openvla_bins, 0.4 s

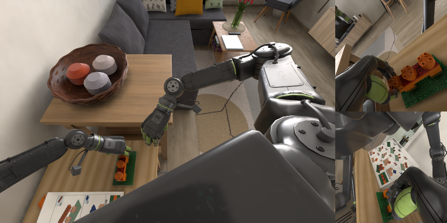R -46 123 509, -14 75 64, -52 49 -69, 0, tips 21 44 80, 17 48 125, 6 43 74, -10 40 67, -22 39 60. L -214 197 627, 3 47 88, -100 2 2, 26, tips 15 -25 124, 24 -66 125, 6 -66 126, -10 -43 56, -22 -41 51. Base. Head -26 58. Camera 1424, 0 -53 -85

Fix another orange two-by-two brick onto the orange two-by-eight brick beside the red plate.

128 128 128 128 128 128 0 128 128 128 128 128 128 128 128 128 128 128 128 128 128 128 128 133 135 128 128 128 29 128 129 128 127 129 127 128 128 128 128 128 128 128 128 128 128 128 128 128 128
